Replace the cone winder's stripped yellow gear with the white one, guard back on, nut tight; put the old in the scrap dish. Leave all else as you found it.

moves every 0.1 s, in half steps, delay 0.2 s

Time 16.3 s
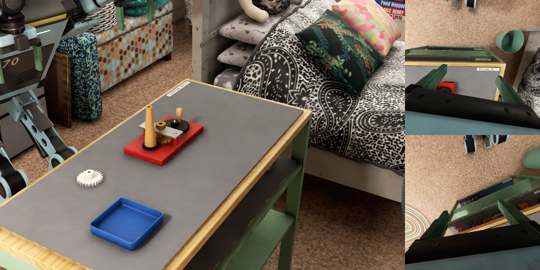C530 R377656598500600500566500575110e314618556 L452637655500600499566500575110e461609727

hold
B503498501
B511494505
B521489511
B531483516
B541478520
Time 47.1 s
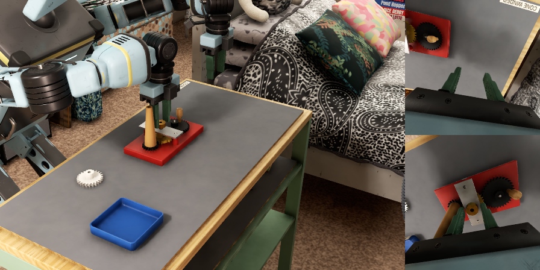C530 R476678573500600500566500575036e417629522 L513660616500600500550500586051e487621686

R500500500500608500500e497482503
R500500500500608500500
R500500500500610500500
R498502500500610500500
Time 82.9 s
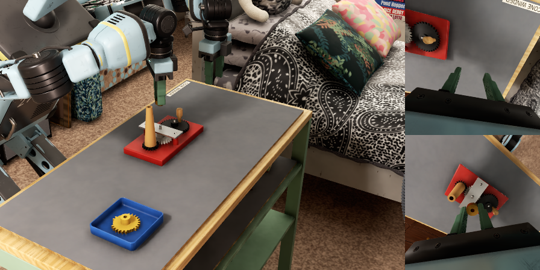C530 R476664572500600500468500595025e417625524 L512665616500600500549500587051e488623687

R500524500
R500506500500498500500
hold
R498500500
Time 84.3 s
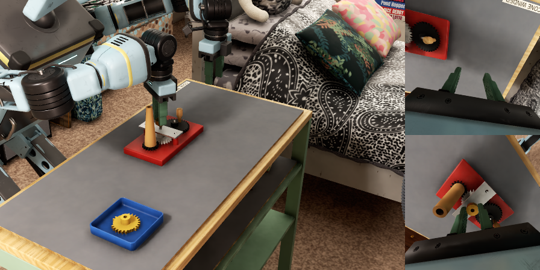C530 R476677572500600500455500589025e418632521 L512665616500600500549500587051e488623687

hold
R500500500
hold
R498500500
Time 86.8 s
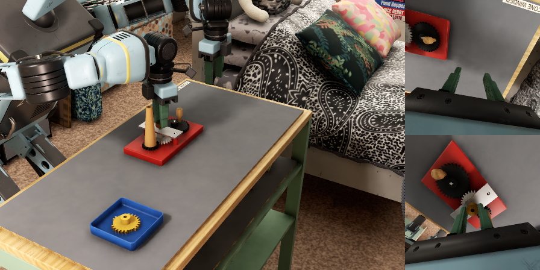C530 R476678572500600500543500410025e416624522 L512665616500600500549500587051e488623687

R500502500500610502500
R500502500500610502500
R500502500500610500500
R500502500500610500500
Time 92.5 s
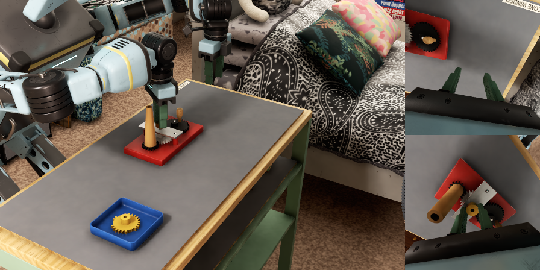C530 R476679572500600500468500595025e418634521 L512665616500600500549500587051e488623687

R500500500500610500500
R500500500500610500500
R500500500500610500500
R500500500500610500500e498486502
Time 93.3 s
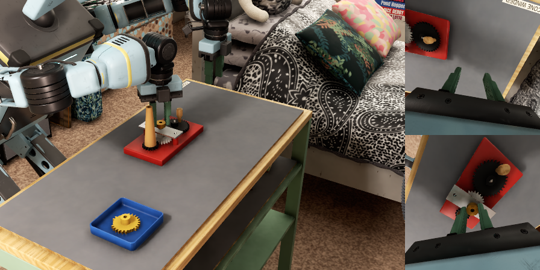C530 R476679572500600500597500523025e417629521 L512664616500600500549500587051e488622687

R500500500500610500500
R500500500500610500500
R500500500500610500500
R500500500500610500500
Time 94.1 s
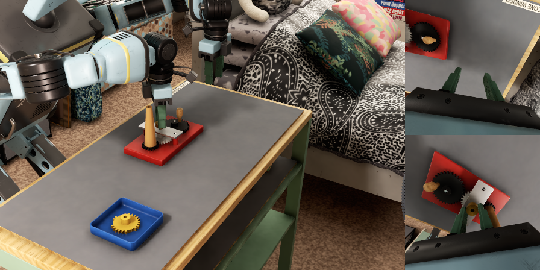C530 R476679572500600500513500401025e416624523 L512665616500600500549500587051e488623687

R500500500500610500500e495478507
R500500500500610500500
R500500500500610500500
R500500500500610500500
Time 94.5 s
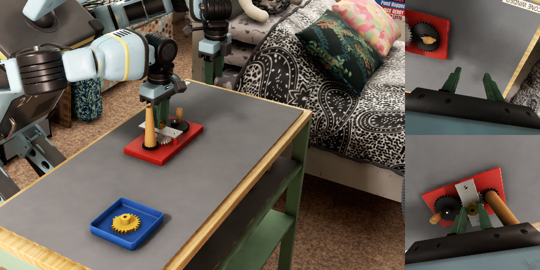C530 R476679572500600500435500424025e415619524 L512665616500600500549500587051e488623687

R500500500500610500500
R500500500500602500500
R500500500500562500500e496482509
R500500500500522500500
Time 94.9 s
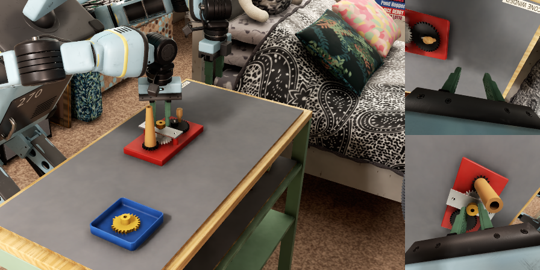C530 R476679572500600500400500498025e414615525 L512665616500600500549500587051e488623687

hold
hold
R500500500500498500511
R500500500500490500500
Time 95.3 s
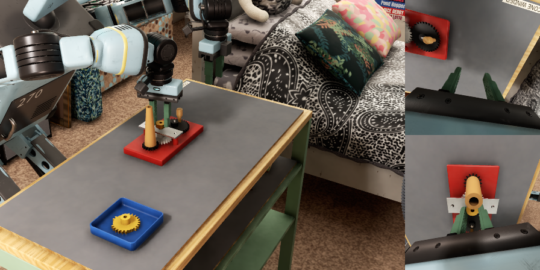C530 R476679572500600500403500526025e414613527 L512665616500600500549500587051e488623687

R500500500500452500500
R500500500500412500500
R500500500500394500500
R500500500500390500500
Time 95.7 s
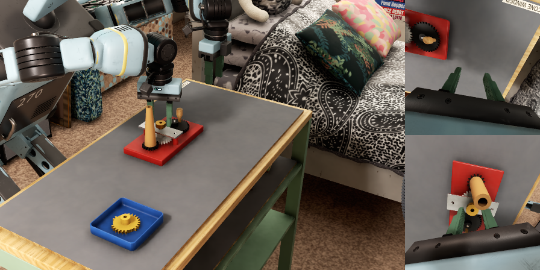C530 R476679572500600500400500501036e414614526 L512665616500600500549500587051e488623687

R500500500500390500500
R500502500500392500500
R500500500500392500500e503514495
R500500500500390500500
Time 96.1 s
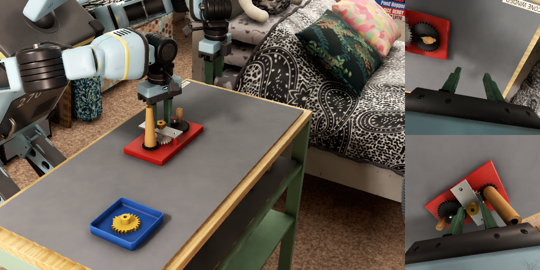C530 R476679573500600500432500426036e415619524 L512665616500600500549500587051e488623687

R500500500500390500500
R500502500502390500500
R500500500502390500500
R500500500500390500500e502508500
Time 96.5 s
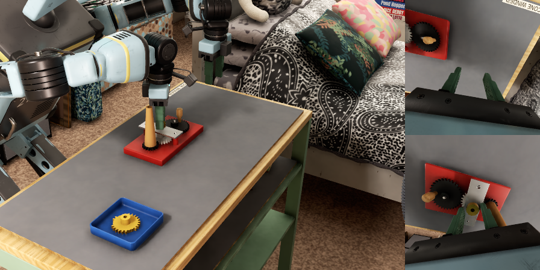C530 R476679573500600500509500400036e416623523 L512665616500600500549500587051e488623687

R500500500500390500500
R500500500500390500500
R500498500500392500500
R500500500500390500500
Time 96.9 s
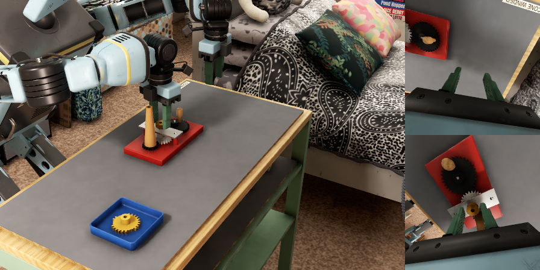C530 R476679572500600500580500440036e417626522 L512665616500600500549500587051e488623687

R500500500500390500500
R500500502500390500500e500506498
R502500500500392500500
R500500500500392500500
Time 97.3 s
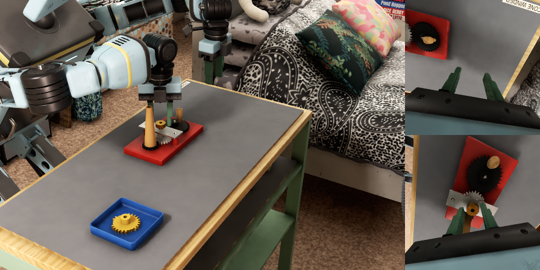C530 R476679573500600500598500519036e417630522 L512665616500600500549500587051e488623687

R500502500500390500500
R500500500500390500500
R500500500500390500500
R500500500500390500500e500506498
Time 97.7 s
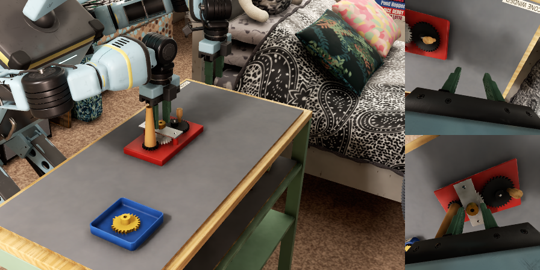C530 R476679572500600500552500586036e418631521 L512665616500600500549500587051e488623687

R500500500500390500500
R500500500500398500500
R500500500500436500500
hold
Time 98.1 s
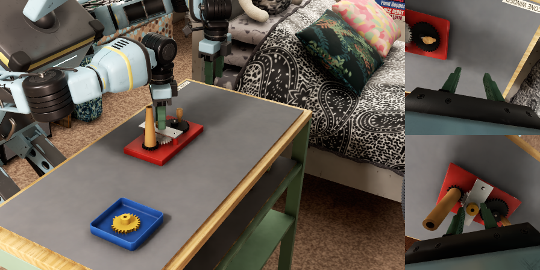C530 R476679572500600500472500596036e418633521 L512665616500600500549500587051e488623687

hold
R500500500500500500464
hold
hold
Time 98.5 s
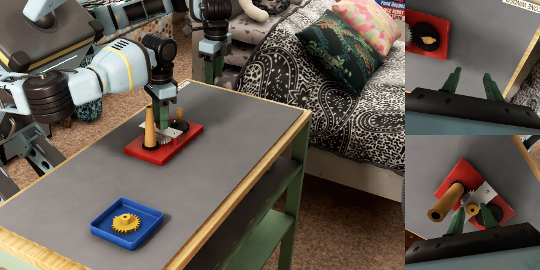C530 R476679572500600500454500589036e418634521 L512665616500600500549500587051e488623687

hold
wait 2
R500500500500546500500
R500500500500594500500e498488500
R500500500500610500500
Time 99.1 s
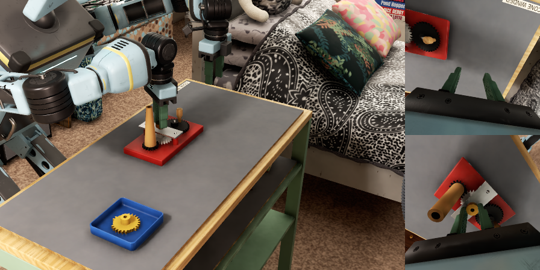C530 R476679572500600500454500589025e418634521 L512665616500600500549500587051e488623687

R500500500500610500500
R500500500500610500500
R500502500500610500500
R500502500500610500500e500488502
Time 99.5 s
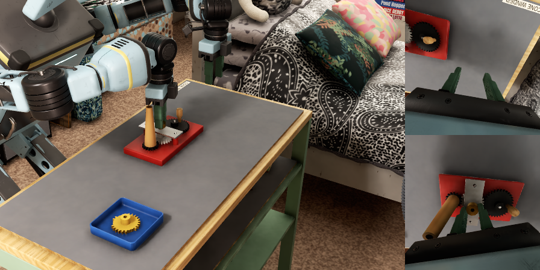C530 R476679572500600500529500596025e418632521 L512665616500600500549500587051e488623687

R500502500500610500500
R500502500500610500500
R500502500500610500500
R500502500500610500500e499484504
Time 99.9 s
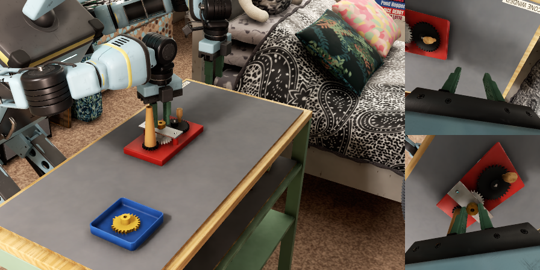C530 R476679572500600500591500542025e417630521 L512664616500600500549500587051e488622687

R500502500500608500500
R500502500500610500500
R500502500500610500500
R500502500500610500500
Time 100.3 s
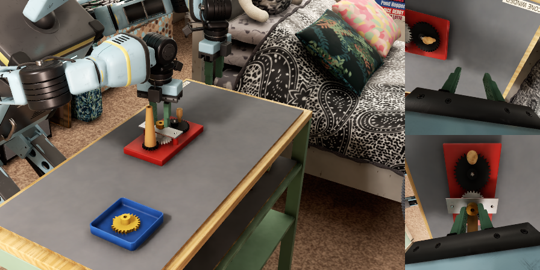C530 R476679572500600500592500462025e417627522 L512665616500600500549500587051e488623687

R500502500500610500500
R500502500500610500500e497480505
R500502500500610500500
R500502500500610500500
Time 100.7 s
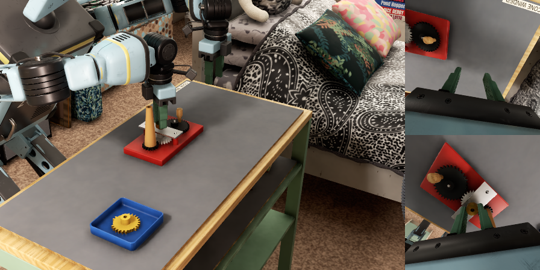C530 R476679572500600500533500406025e416625522 L512665616500600500549500587051e488623687

R500502500500610500500
R500502500500610500500
R500502500500610500500
R500502500500610500500e496476509
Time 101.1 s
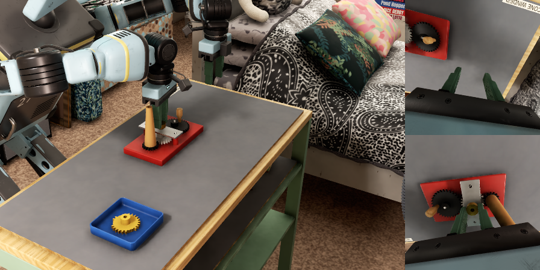C530 R476679572500600500452500412025e416621523 L512665616500600500549500587051e488623687

R500502500500610500500
R500502500500610500500
R500502500500602500500
R500502500500564500500
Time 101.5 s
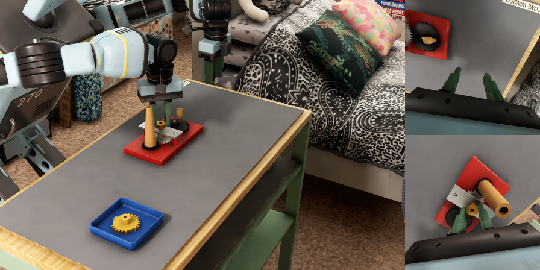C530 R476679573500600500403500477025e415616525 L512665616500600500549500587051e488623687

hold
hold
hold
R500502500500498500511
